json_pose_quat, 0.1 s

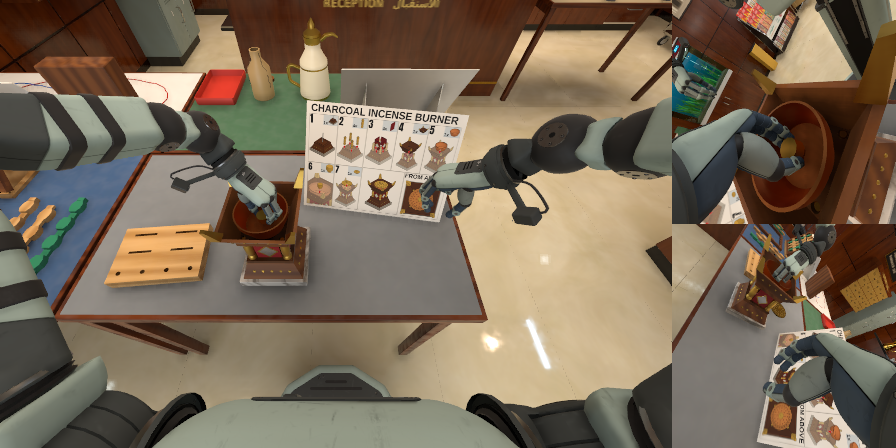R 428 -192 269, -1 -1 -100, 50 86 -1, 26, tips 13 20 104, 20 58 105, 6 58 105, -8 34 55. L 467 159 193, 1 -1 -100, 44 90 0, 19, tips 12 -22 104, 19 -55 105, 4 -52 105, -8 -36 47. Base. Head 0 55. Camera 126 1 657, 57 0 -82, 0 -100 0
{"right": {"position": [0.428, -0.192, 0.269], "rotation": [0.001, -0.261, -0.965, 0.005], "gripper": 0.026, "thumb": [0.013, 0.020, 0.104], "index": [0.020, 0.058, 0.105], "middle": [0.006, 0.058, 0.105], "ring": [-0.008, 0.034, 0.055]}, "left": {"position": [0.467, 0.159, 0.193], "rotation": [0.008, 0.224, 0.975, -0.001], "gripper": 0.019, "thumb": [0.012, -0.022, 0.104], "index": [0.019, -0.055, 0.105], "middle": [0.004, -0.052, 0.105], "ring": [-0.008, -0.036, 0.047]}, "base": [0.000, 0.000, 0.000], "head": [0.002, 0.966]}

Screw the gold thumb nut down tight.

{"right": {"thumb": [0.012, 0.020, 0.104], "middle": [0.005, 0.058, 0.105]}, "left": {"position": [0.467, 0.158, 0.194], "rotation": [0.007, 0.245, 0.970, -0.002], "gripper": 0.005, "thumb": [0.009, -0.052, 0.091], "index": [0.018, -0.040, 0.099], "middle": [0.005, -0.041, 0.099]}, "head": [0.000, 0.965]}
